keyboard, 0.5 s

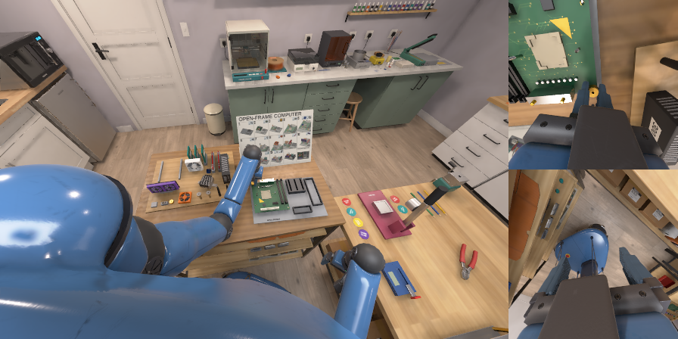R 318 749 96, 0 100 0, 82 0 -58, 94. L -7 746 491, 0 100 0, -98 0 17, 18. Base. Head 20 52. Camera 1639, 0 79 61, 100 0 0

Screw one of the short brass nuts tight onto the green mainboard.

L> q1 z12
